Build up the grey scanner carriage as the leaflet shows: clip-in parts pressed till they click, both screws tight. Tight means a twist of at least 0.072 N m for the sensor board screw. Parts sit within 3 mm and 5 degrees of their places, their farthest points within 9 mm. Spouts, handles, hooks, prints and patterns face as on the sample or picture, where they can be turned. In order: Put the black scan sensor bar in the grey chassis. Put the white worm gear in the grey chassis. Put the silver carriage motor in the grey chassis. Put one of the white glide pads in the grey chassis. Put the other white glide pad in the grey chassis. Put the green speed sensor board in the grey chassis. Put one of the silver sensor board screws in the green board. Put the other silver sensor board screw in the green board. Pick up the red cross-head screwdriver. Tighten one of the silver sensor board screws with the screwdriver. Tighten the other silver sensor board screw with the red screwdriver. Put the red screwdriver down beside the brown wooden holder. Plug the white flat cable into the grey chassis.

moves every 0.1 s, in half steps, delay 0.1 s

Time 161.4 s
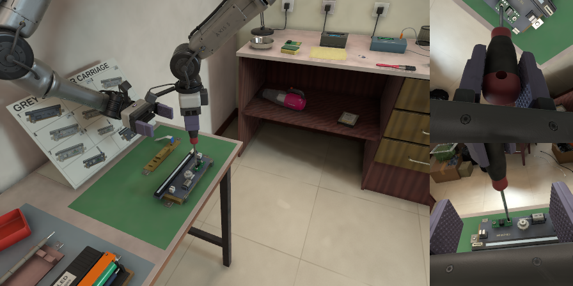C538 R458611421590509457457500410093e384547395 L480609413499600500489500599032e540508419

L498492498500446500500e548564528
L500498500500416502500e561598549
L502500500500396502500
L504502499500386500500
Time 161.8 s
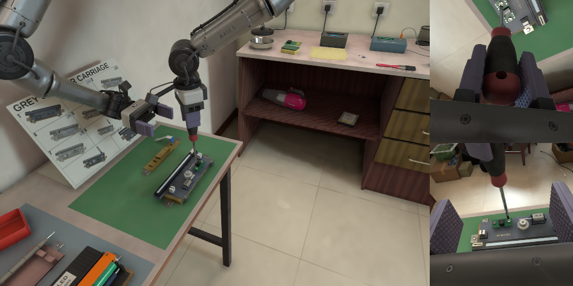C538 R458611421590509457457500410093e384547395 L479607413500600500455500589032e549520425

L500500498498386500500
L500500500500384500500
L500500502500384500500
L500500502500384500500e508540527
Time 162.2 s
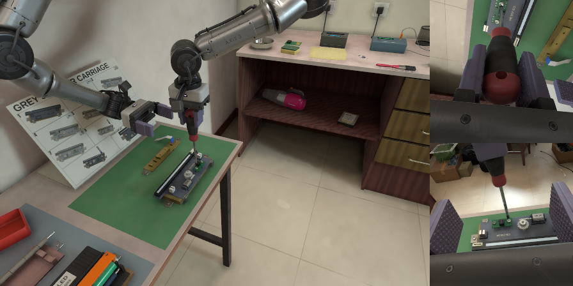C538 R458611421590509457457500410093e384547395 L480607413500600500404500527032e553530431

L498500502500384500500
L500498500500384500500
L500500500500384500500
L500500500500384500500
